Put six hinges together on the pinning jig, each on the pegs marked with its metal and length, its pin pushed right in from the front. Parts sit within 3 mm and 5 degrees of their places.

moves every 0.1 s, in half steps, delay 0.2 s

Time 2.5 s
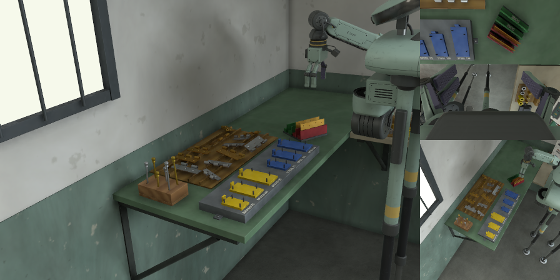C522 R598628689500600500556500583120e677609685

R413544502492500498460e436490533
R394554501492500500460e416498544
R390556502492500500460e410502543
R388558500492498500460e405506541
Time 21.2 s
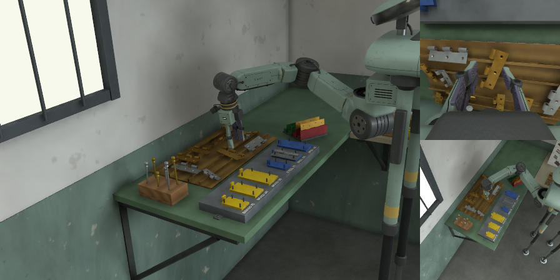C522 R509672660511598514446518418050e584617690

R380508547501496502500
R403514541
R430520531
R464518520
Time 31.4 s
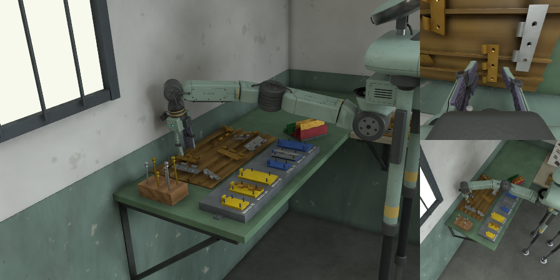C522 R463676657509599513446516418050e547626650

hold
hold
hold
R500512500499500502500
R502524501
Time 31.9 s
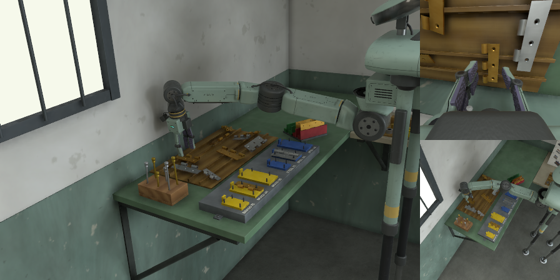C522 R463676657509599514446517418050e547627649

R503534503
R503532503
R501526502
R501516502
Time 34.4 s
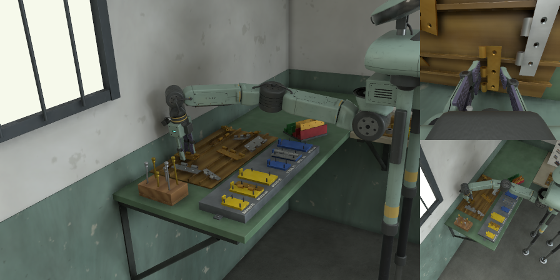C522 R464678657508599514445516418040e549626654

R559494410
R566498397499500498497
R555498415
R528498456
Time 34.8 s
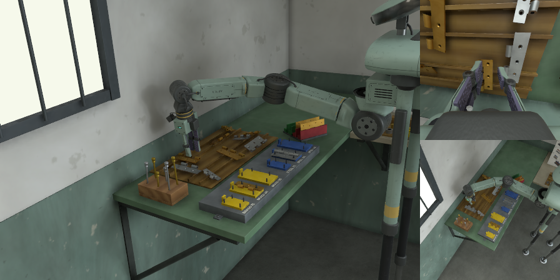C522 R473674642508599515445517418029e555621662

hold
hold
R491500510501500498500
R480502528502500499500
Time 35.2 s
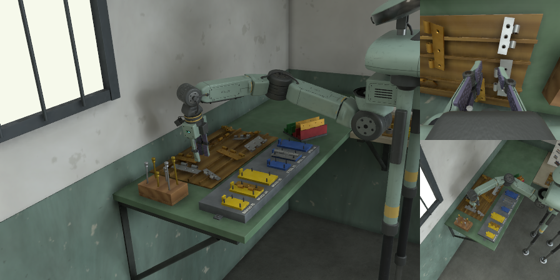C522 R479673634509599514445517418032e555620663

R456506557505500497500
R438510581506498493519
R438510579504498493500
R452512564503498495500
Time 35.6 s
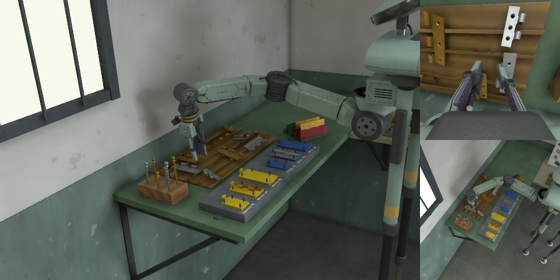C522 R474674640510598516446519418032e553621660

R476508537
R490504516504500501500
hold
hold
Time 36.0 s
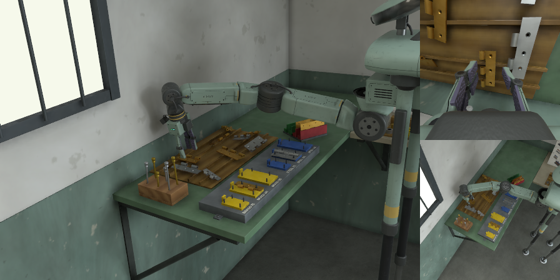C522 R465676653514597517447522418051e546626647

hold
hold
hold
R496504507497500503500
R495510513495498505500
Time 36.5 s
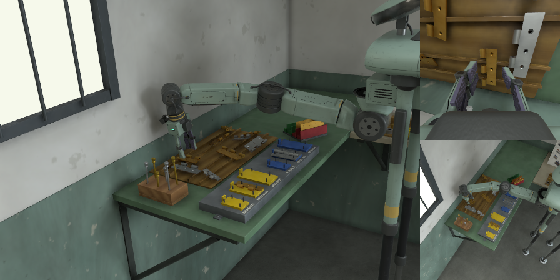C522 R465676653514597519447523418051e546626647

R495518517495498505500
R496524514495500505500
R499528510
R502528507
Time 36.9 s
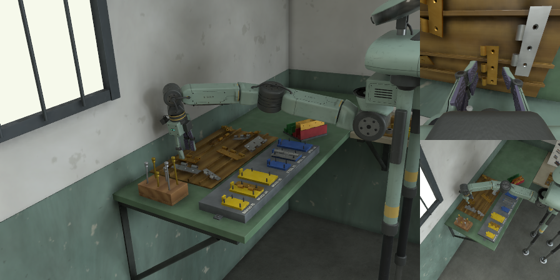C522 R464679656511598516447519417051e547627649

R503524505
R501516502
R499508502
hold
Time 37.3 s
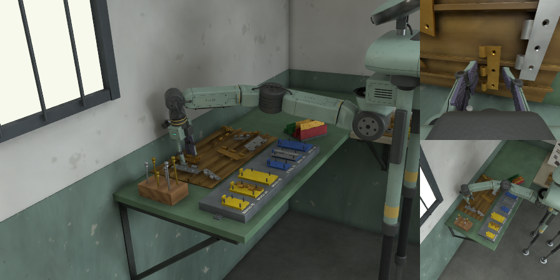C522 R464684657510598515447518417051e548629653

R500502500
R500500500500500500481
hold
hold
hold
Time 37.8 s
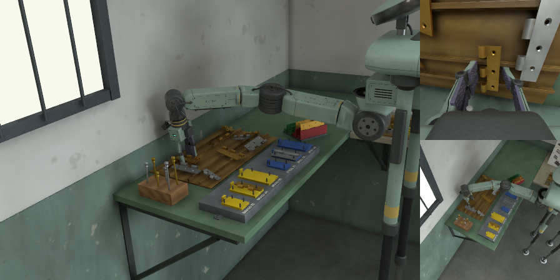C522 R464685657510598515447518417051e548630653

hold
hold
hold
R500500500500500500490
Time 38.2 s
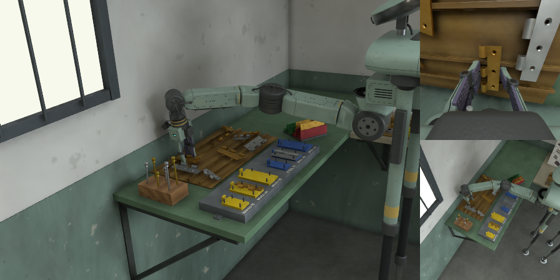C522 R464685657510598515447518417039e548630653

hold
hold
hold
hold
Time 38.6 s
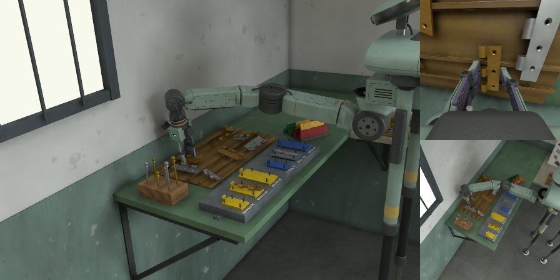C522 R464685657510598515447518417039e548630653

R500488500
R501474498
R503454495
R510446484
R528456458
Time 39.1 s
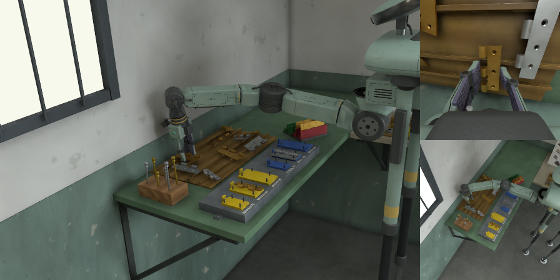C522 R464681657510598515447518417039e548629653

R545478429
R559492408
R566496397498502499500
R571496393
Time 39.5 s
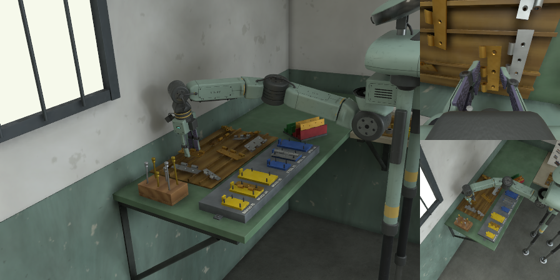C522 R471674647509598515447518417039e552623657

R572496391
R572496389
R571496388499502498500
R571494386
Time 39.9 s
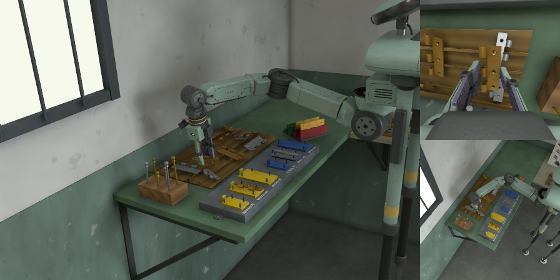C522 R485673625509598515446517418039e556619663

R571494388
R571496388498502499500
R573496387
R570496390
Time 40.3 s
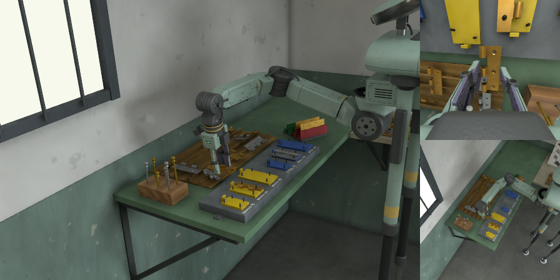C522 R499672603509598515445517418039e555616660

R567496393
R556504413
R538512440
R520514470
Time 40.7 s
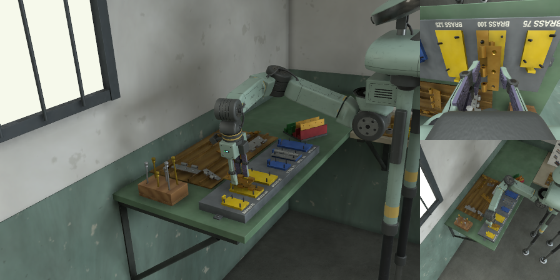C522 R513672581509599514445517419039e552613652

R507510487
R501504498500502500500
hold
hold
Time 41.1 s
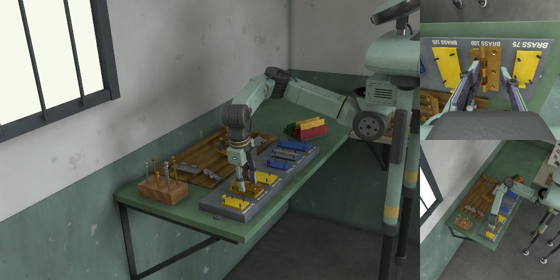C522 R517674575510599514444517419039e550613648

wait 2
R494502509501500498500
R488506515501500496500
R488508513
R494508507
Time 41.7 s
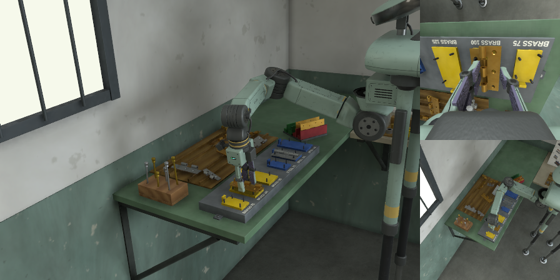C522 R515675577511598515444518419039e550614648

R499512502
R500516500
R500518500e496514501
R500514500e496514501
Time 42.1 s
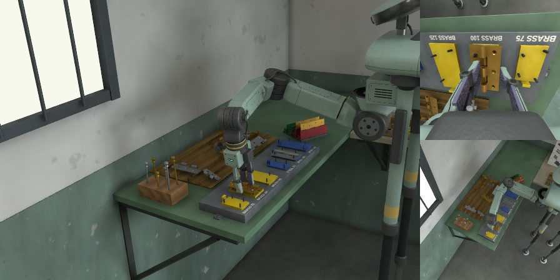C522 R515677577511598515444519419039e550615648

R500510500
hold
hold
R500504500500500500510
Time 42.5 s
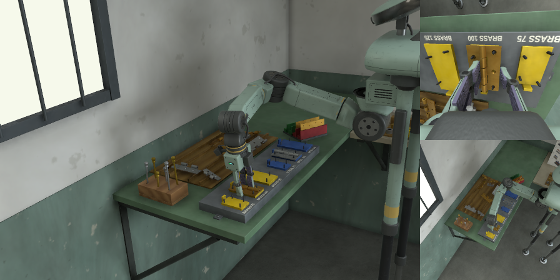C522 R515679577511598515444519419039e549617649

R500504500500500500506
hold
hold
hold
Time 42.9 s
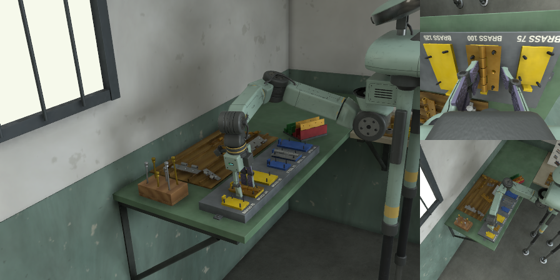C522 R515680577511598515444519419045e549617648

hold
R500490500
R499478502
R493462511499500502500
R485456527500502506500
R464468557500504515500
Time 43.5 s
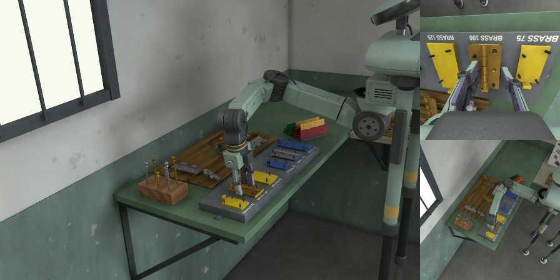C522 R514677578511598515444519419045e550616648

R445488585500506523500
R433502605501506527500
R427506613503506528500
R429508612501506527500
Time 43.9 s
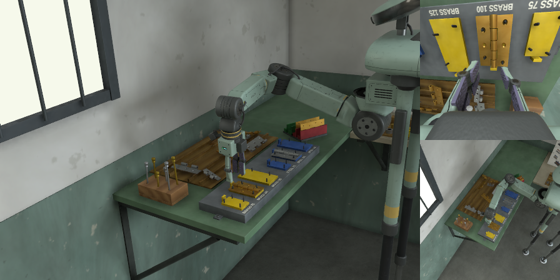C522 R506672590500599515440512421045e554612655

R431510608499506527500
R441514590500506525500
R457518563500504516500
R475518533499502510500
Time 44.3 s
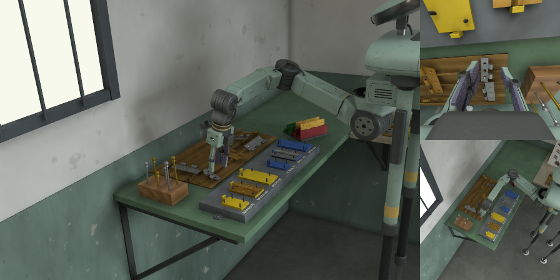C522 R492673613482597516435501424045e563612669

R488514513
hold
R500502500502500501500
hold
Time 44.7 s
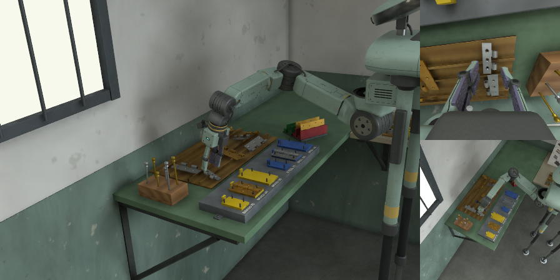C522 R487677620477596516434496425045e566614673

hold
hold
R498510501
R495520503
R493528504
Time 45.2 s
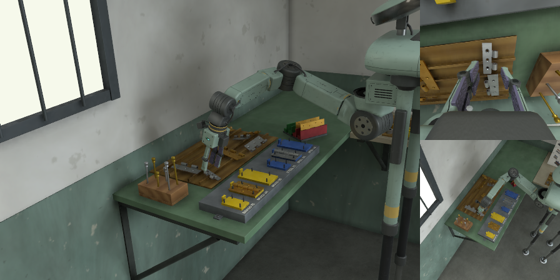C522 R487677620477596517434497425045e566614673

R493528504502500501500
R495522503
R498514501
R498508501
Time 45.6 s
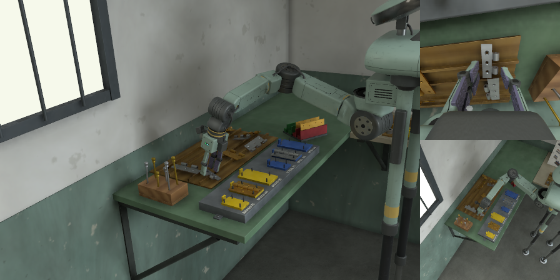C522 R486682621476596517434498425045e565617673

R498506501
hold
hold
R500502500500500500481
hold
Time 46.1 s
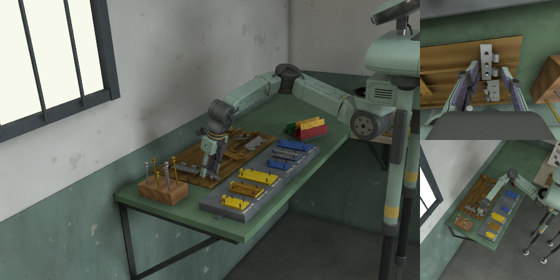C522 R486683621476596517434498425045e564617673

hold
hold
hold
hold
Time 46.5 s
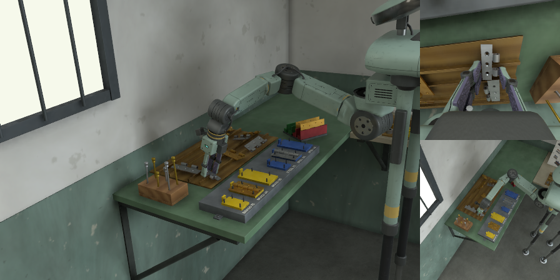C522 R486683621477596518434498425034e564617673

hold
R500502500498500499490
hold
hold
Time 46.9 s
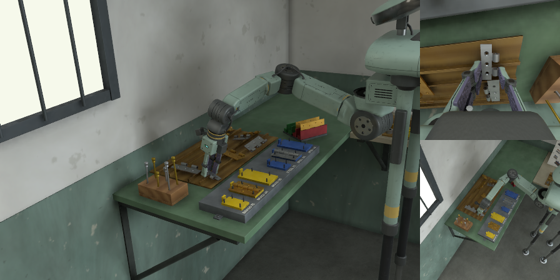C522 R486683621477596518434498425033e564617673

hold
hold
R500490500
R500474500
R506448502
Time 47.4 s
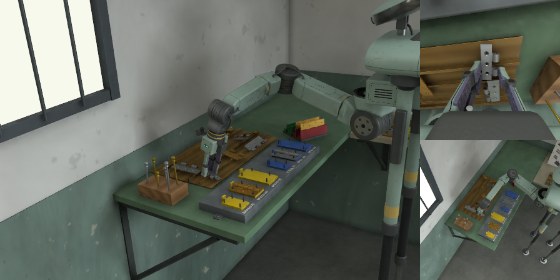C522 R486683621477596517434498425033e564617673

R520432503499498498500e517476506
R556444506498496493500e529496530
R593470510495496488500e542518552
R623492513491494485500e559520565
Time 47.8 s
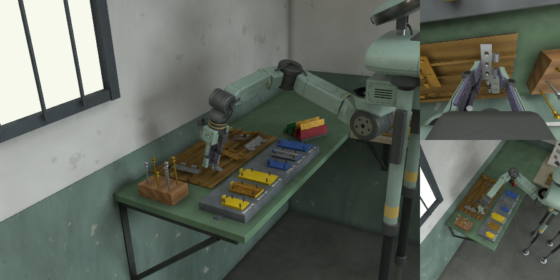C522 R491672621478596516435498424033e568614676

R636500517490494483500e572516566
R642504516490494483500e579510562
R644504517489492480500
R639504515489492480500e586504549
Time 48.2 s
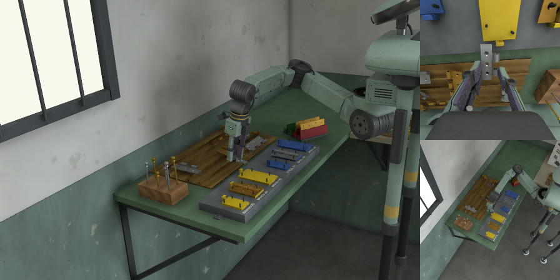C522 R513671624485598510438499422033e578617685

R635506514490492481500e588502544
R610512512491494485500e574508534
R582516509493496488500
R544516505
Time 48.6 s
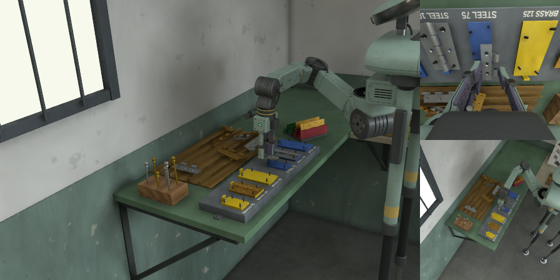C522 R541672627496600503442500418033e596618696

R518512501
R504508499
hold
hold
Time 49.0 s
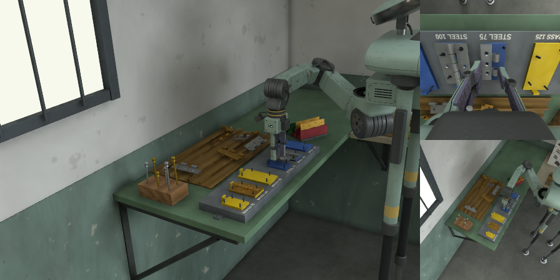C522 R549674628500600500443500418033e603620700

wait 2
R498502499502500501500
R498506499504500501500
R500512500
R500518500
R499518502
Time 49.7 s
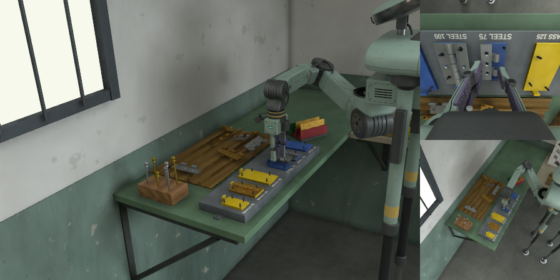C522 R548675628499600502443501418033e602620699

R500516500
R500510500
hold
hold
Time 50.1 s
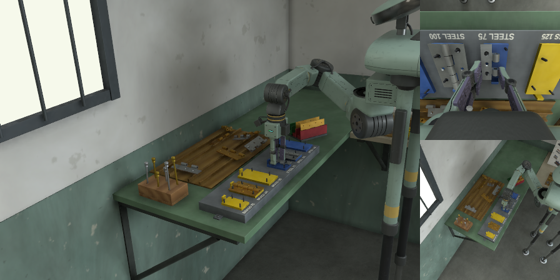C522 R548679628499600502443501418033e602621700

R500502500500500500510
R500502500500500500506
hold
hold
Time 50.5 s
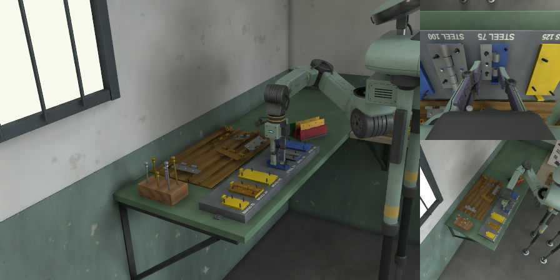C522 R549679628499600501443501418036e602621700

hold
hold
R500492500
R499480502501498498500
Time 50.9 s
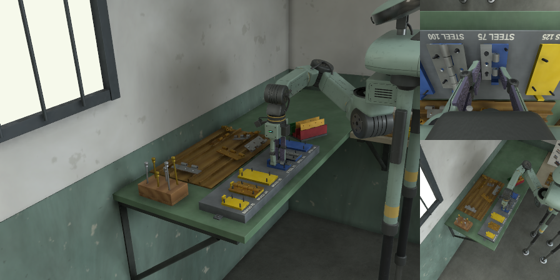C522 R549679628499600501443501418039e602621700

R496464509502490499500
R493456519502476499506
R483468543501448498500
R475488566502420494500e519524513
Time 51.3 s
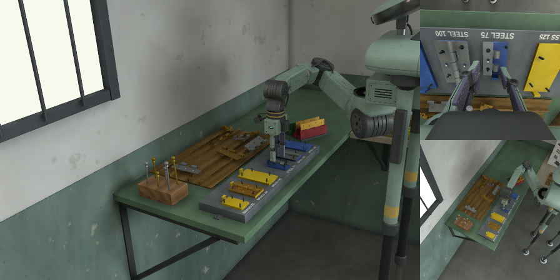C522 R548674629500600502447502415039e603620699

R467500580502402492500e520522511
R466502582502398492500e516524510
R468504583502398492500
R468504585500396494500e516518508
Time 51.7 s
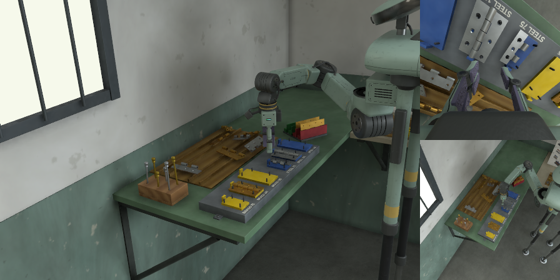C522 R542671644503600503510503401045e607624702

R466504584500396492500e514500504
R466502584500396492500e515480500
R468502583500396492500e509476496
R467502586498394491500e507474496
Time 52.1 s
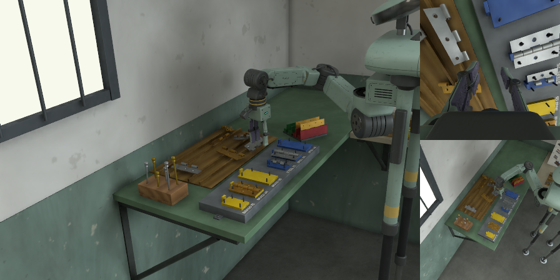C522 R536672659505600505567500426046e609627703

R465502586497392489500e499482496
R465502588497392489500e493482494
R465504586497392489500e487492495
R465502586497390489500e483500495
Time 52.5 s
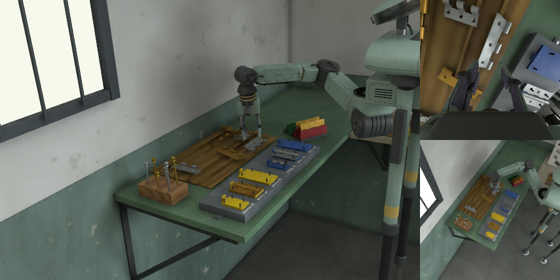C522 R529672677508599507599493491045e610622702

R466504584495392488500e477492492
R466504584495396488500e473494491
R471508573495410488500e475504493
R480516553496432491500
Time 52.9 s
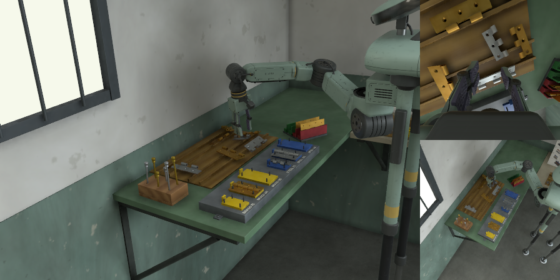C522 R522673695510599509577486562045e606621701

R488520532497458495500
R495516513
R499508504502496501500
hold
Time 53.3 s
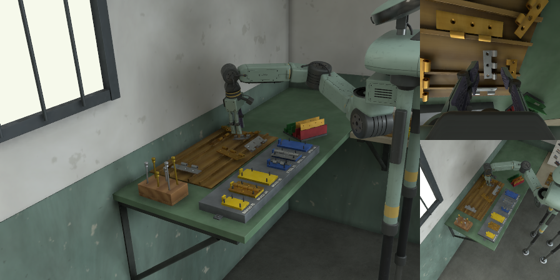C522 R519676705511599510544486589046e602623700

hold
hold
hold
R500512500
R501526502
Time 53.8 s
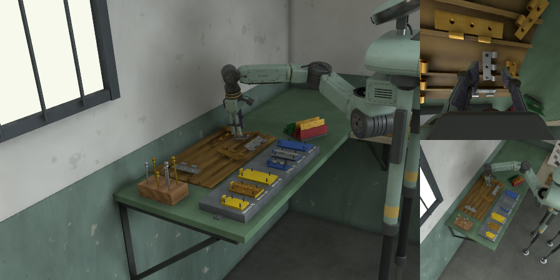C522 R519677705511599511544485589046e602623700

R503538503
R503538505
R503528503
R501518502
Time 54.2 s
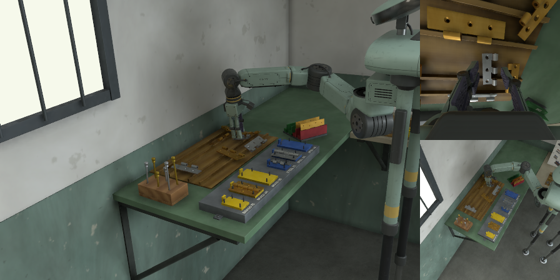C522 R519682706511599511544485589045e603626701

R502510501
hold
hold
hold
